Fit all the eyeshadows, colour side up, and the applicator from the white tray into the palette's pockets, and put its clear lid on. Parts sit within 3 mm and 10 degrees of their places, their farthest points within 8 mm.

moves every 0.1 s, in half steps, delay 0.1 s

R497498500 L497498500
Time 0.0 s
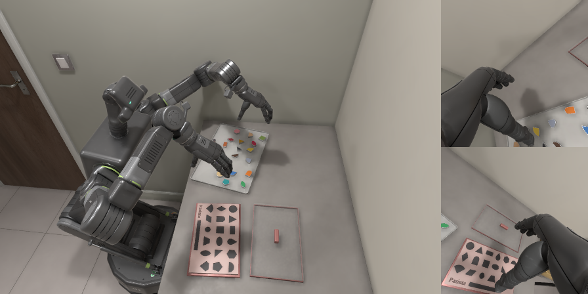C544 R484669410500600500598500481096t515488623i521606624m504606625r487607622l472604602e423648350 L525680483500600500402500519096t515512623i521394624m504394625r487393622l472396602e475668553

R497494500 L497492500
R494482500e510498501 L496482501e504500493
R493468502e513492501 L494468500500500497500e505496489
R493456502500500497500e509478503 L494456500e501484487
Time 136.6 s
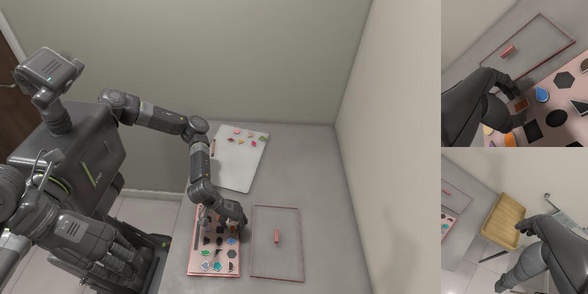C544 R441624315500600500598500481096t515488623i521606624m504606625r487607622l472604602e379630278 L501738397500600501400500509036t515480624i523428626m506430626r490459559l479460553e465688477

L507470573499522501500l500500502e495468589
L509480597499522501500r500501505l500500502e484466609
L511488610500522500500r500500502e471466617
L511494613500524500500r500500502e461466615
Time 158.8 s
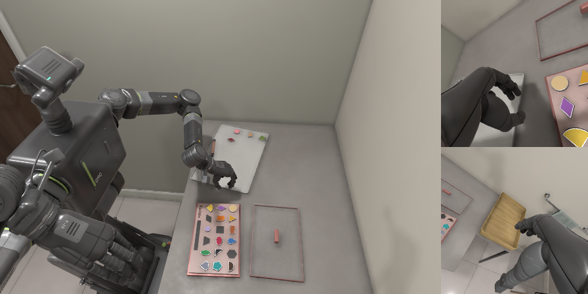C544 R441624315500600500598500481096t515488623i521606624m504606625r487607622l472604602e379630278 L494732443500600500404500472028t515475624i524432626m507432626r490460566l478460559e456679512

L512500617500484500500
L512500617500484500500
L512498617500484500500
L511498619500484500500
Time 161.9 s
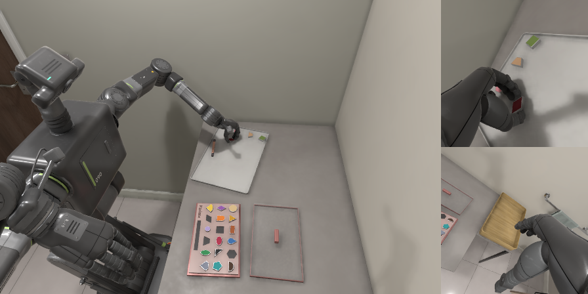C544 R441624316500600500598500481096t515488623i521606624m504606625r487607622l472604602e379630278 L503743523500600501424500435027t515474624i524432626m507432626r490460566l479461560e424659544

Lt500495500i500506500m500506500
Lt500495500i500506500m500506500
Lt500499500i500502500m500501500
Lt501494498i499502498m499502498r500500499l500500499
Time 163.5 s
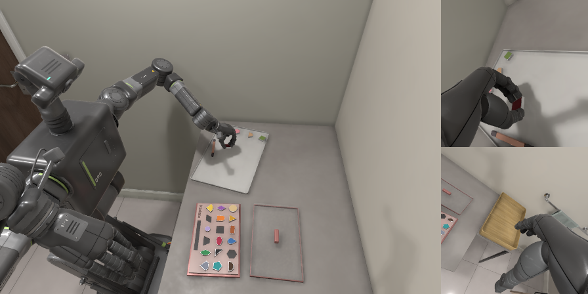C544 R441624316500600500598500481096t515488623i521606624m504606625r487607622l472604602e379630278 L497732497500600500413500450016t515470625i524439626m506438626r491459558l479460552e426658543

L477500392500518500500e548530471
L477498392500518500500
L478498390500520500500t500491498r500499499l500499499
L475500387499520501500
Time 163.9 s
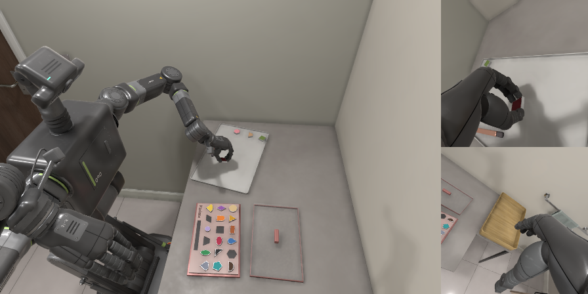C544 R441624316500600500598500481096t515488623i521606624m504606625r487607622l472604602e379630278 L493732478500600501408501460016t515469624i524439626m506438626r490458557l479459552e435665537

L477500389499520501500
L477500392499520501500e555540437
L475500390500520500500e557538430
L477498392499518499500e552538423
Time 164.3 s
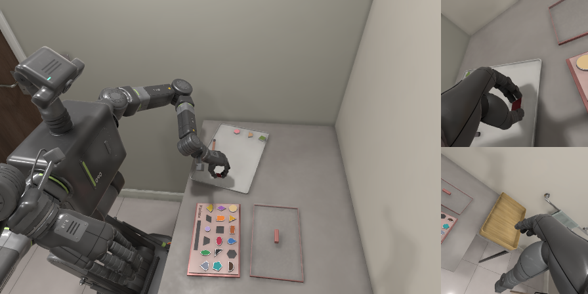C544 R441624315500600500598500481096t515488623i521606624m504606625r487607622l472604602e379630278 L488732452500600500403500476016t514470624i524439626m506438626r490458556l478458551e446675525

L478498390499518499500e549538417
L477500392499520501500e543534411
L475502390499520501500e541530409
L477504397500520500500e534526410
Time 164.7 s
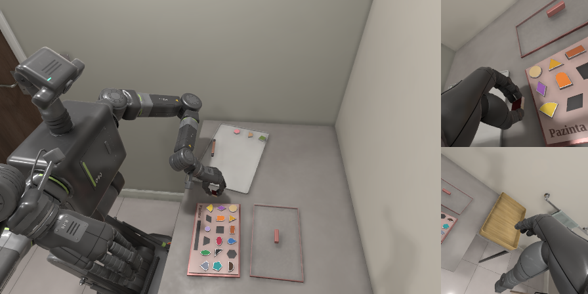C544 R441624315500600500598500481096t515488623i521606624m504606625r487607622l472604602e379630278 L483732429500600500401500489016t514470624i524439626m506438626r490458556l478458551e457682508

L480508406500520500500e525522416
L483516425500516500500e514518436
L488524446499514499500
L491526472499510499500
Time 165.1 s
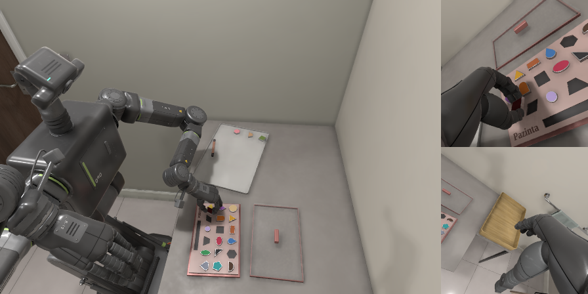C544 R441624315500600500598500481096t515488623i521606624m504606625r487607622l472604602e379630278 L479735411500600500400500502016t514470624i524439626m506438626r490458556l478458551e462687492

L498518490
L500510500
hold
hold
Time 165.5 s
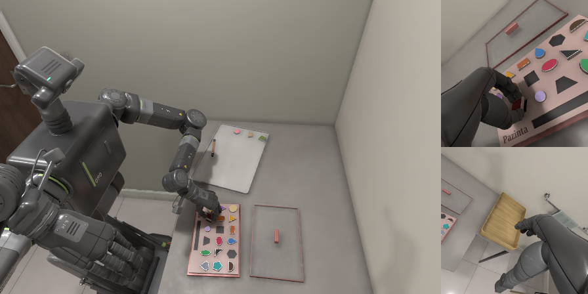C544 R441624315500600500598500481096t515488623i521606624m504606625r487607622l472604602e379630278 L478739408501600500400501505016t514470624i524439626m506438626r490458556l478458551e462689489

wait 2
L500500503
L500500506
hold
L499498504
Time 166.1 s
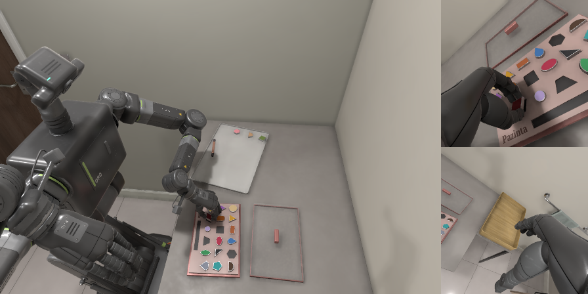C544 R441624315500600500598500481096t515488623i521606624m504606625r487607622l472604602e379630278 L478739408501600500400501505016t514470624i524439626m506438626r490458556l478458551e461689489

hold
hold
hold
L499504501500498500500
L499508501500496500500
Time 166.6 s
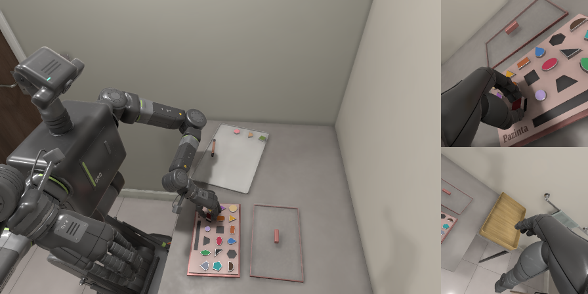C544 R441624315500600500598500481096t515488623i521606624m504606625r487607622l472604602e379630278 L478739409501600500400501505016t514470624i524439626m506438626r490458556l478458551e461689490

L499508501
L500506500t501493499i500504499m500503499r500499500
L500504500t500498500i500501500m500501500r500499500
Lt500501500i500499500m500499500r500501500
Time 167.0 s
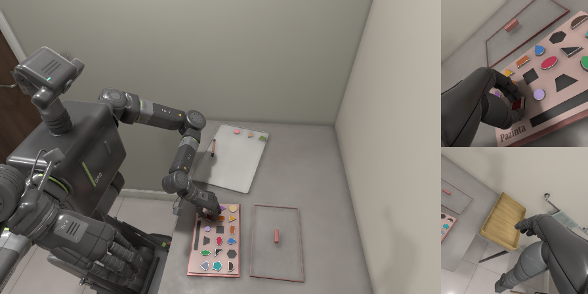C544 R441624315500600500598500481096t515488623i521606624m504606625r487607622l472604602e379630278 L478741409501600500400501503016t514470625i524439626m506438626r490457556l478458551e461690489

L500500503t500501500i500498500m500499500r500501500
Lt500502500i500498500m500498500
Lt500503500i500497500m500497500
Lt500504500m500496500
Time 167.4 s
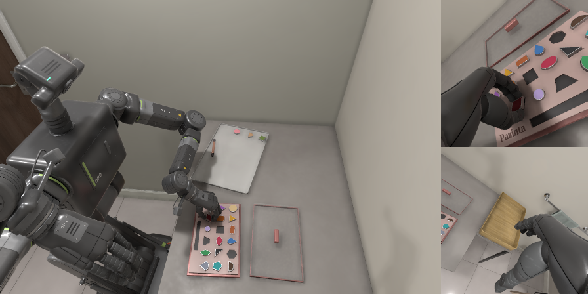C544 R441624315500600500598500481096t515488623i521606624m504606625r487607622l472604602e379630278 L478741409501600500400501503020t514471625i524437626m506436626r490458556l478458551e461690489

Lt500504500
Lt500504500i500499500
hold
Li500499500
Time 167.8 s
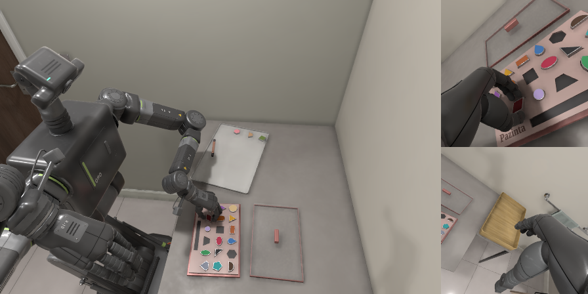C544 R441624315500600500598500481096t515488623i521606624m504606625r487607622l472604602e379630278 L478741409501600500400501503025t514474625i524435626m506433626r490458556l478458551e461690489

Li499499500
Lm500500499
hold
Li500499500
Lt500500499m500500501
L499494501500498500500t501505499i501492499m500495500r500500503l500502504
L500482503500494500500m500495500r500501504l500501503
L506470511500490500500t501502501i501495500r500501507l501502506
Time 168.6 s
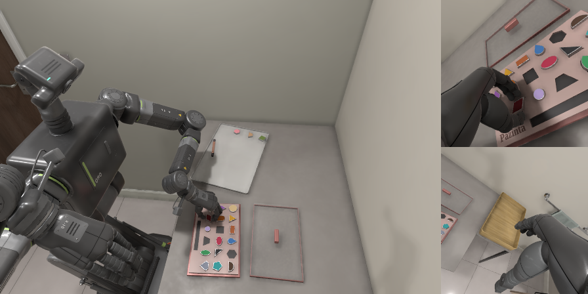C544 R441624315500600500598500481096t515488623i521606624m504606625r487607622l472604602e379630278 L478741409501600500400501503027t514476624i523434626m506433625r490458556l478458551e461690489

L515462528500484500500i500500501l500500503
L528466552500482500500i500502500r500501504l500500503e502478535
L541476576500482500500r500500502l500500502e496472559
L550486592500482500500t500499500r500500502e486470575
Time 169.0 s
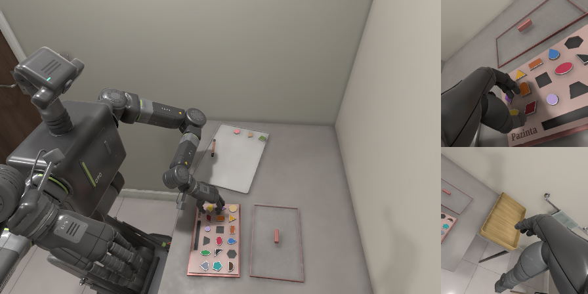C544 R441624315500600500598500481096t515488623i521606624m504606625r487607622l472604602e379630278 L481734414500600500400500493035t515479625i524428626m507428625r490459563l478460557e461688492

L553494598500480500500r500500502e479472577
L551496597500482500500l500500501e475472573
L553498598500482500500e472472570
L553498598500482500500e470470566
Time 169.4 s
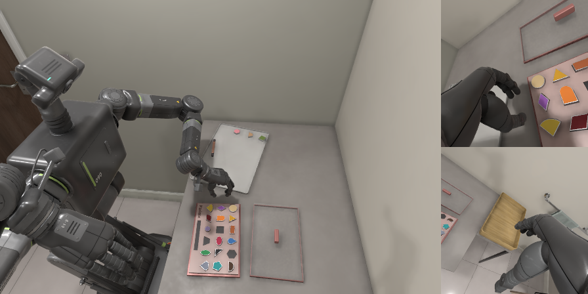C544 R441624315500600500598500481096t515488623i521606624m504606625r487607622l472604602e379630278 L491732433500600500402500480034t515478625i524429625m507428625r490460566l478460558e458682507

L551500599500482500500l501501501e470472557
L553498598500482500500e470472552
L553500598500480500500e471474544
L553498598500480500500e473474540
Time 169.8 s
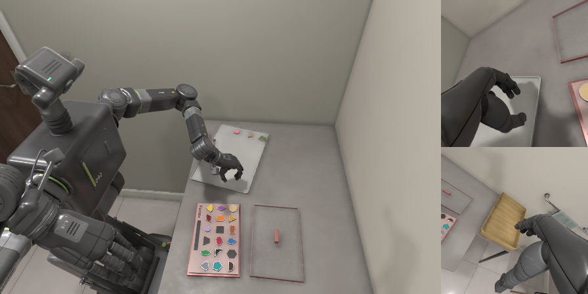C544 R441624315500600500598500481096t515488623i521606624m504606625r487607622l472604602e379630278 L502732453500600500405500468034t515478625i524429625m507428625r490460566l479461560e451676519

L550500598500482500500e475478534
L553500598501482499500e478482529
L553498598501482499500e482480524
L553498598500482500500
